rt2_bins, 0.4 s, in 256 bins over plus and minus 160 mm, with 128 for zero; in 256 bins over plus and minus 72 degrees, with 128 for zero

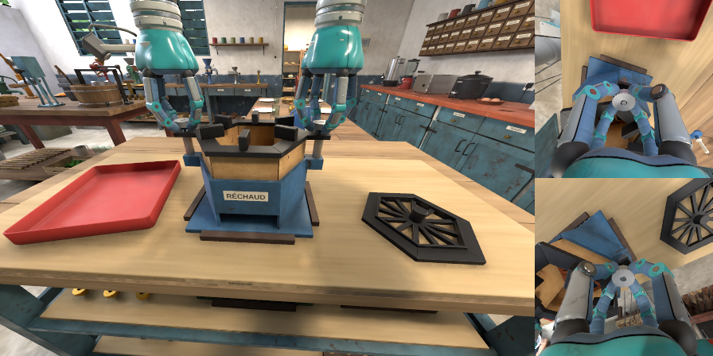R 483 -52 187, 0 0 -100, -96 -28 0, 22, tips 0 -19 122, 18 0 122, 0 17 123, -18 0 122. L 474 192 185, 0 0 -100, 41 91 0, 23, tips 0 17 123, 18 0 123, 0 -18 123, -18 0 123. Base. Head 6 32. Camera 167 10 268, 85 8 -53, 10 -100 0

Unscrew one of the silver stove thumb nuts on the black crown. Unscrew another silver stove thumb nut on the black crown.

0 129 128 128 128 128 188 201 128 114 134 147 127 138 130 149 139 108 127 138 128 128 128 128 128 188 201 128 141 134 148 129 138 128 110 137 109 129 137 128 128 128 128 128
